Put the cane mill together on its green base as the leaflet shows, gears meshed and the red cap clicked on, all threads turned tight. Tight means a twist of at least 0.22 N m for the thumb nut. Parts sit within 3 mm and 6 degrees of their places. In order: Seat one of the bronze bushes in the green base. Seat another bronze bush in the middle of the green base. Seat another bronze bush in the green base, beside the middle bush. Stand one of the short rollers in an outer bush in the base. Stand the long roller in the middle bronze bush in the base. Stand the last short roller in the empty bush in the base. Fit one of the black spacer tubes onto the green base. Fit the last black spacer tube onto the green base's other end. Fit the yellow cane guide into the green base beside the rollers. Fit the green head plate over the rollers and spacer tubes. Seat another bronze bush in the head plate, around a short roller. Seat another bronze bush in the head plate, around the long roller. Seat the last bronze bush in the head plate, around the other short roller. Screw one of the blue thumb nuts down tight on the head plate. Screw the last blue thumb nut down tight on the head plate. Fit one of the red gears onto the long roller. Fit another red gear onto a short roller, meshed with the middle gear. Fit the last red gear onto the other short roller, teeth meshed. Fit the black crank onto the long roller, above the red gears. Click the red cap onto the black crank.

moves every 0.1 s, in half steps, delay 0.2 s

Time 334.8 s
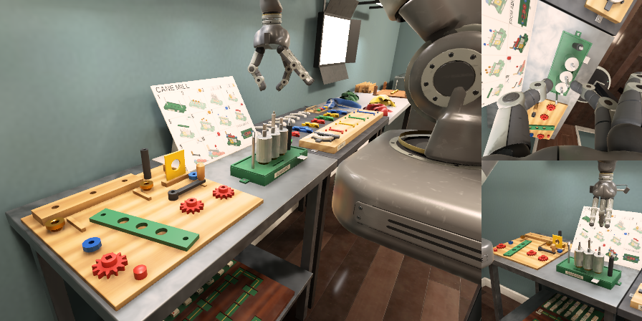C522 R522530488503600499595497468032t500471676i530622659m500527678r470625657e538435396

R405524455499490502500
R405526455499488502500
R405526453499488502500
R405524453499490502500
R405524455499490502500
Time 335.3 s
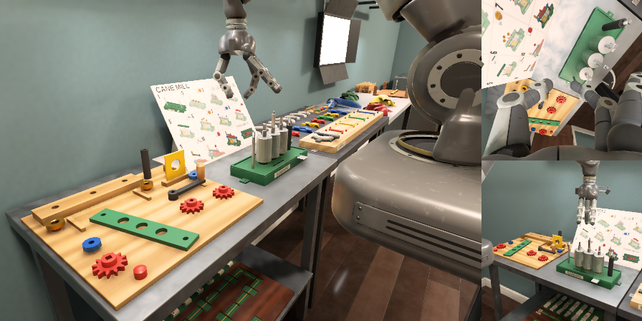C522 R496535476502600499598497479032t500471676i530622659m500527678r470625657e531435390

R405524455499488502500
R405524455501488502500
R405524455501490502500
R405524455499490502500
R407526455499488502500
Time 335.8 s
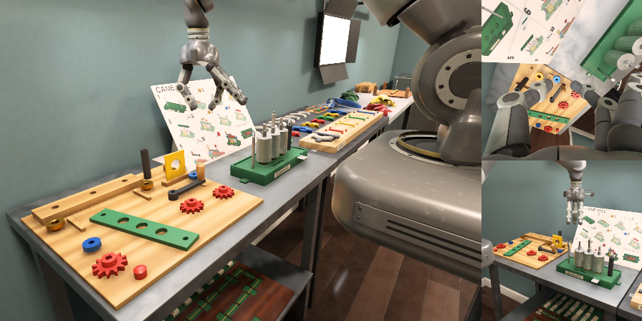C522 R469542463501600500599499489032t500471676i530622659m500527678r470625657e521440386

R407530455501488502500
R407532455501490502500
R410538456499492502500
R418546460499494502500
R438554470501496502500
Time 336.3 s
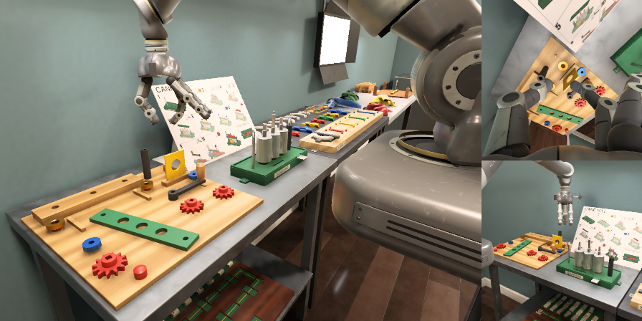C522 R443550450501600500600499499032t500471676i530622659m500527678r470625657e509449383

R460556480
R481542493499498502500i500504496
R496526501
R501512502
R502504499
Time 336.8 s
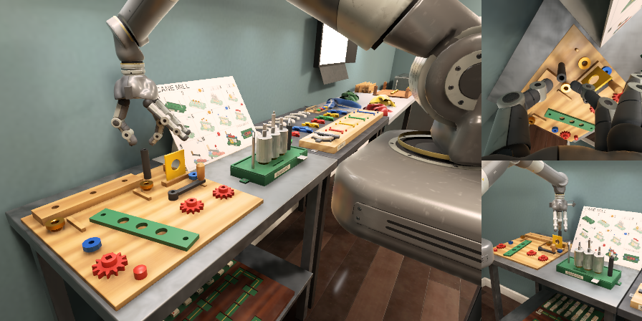C522 R430563445500600500600500502032t500471676i530622659m500527678r470625657e500461383

hold
hold
R501506502
R501516502
R501526502
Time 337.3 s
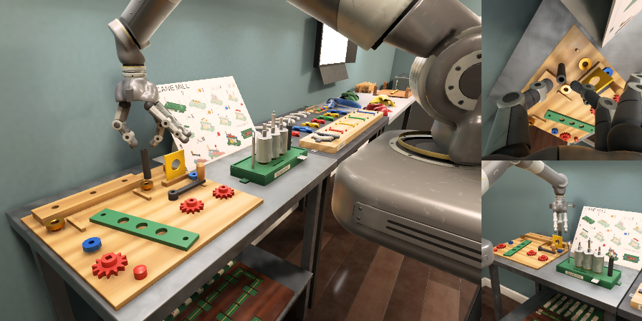C522 R430564444500600500600500502032t500471676i530622659m500527678r470625657e500461383

R500530500
R500526500
R500518500
R502508501
hold
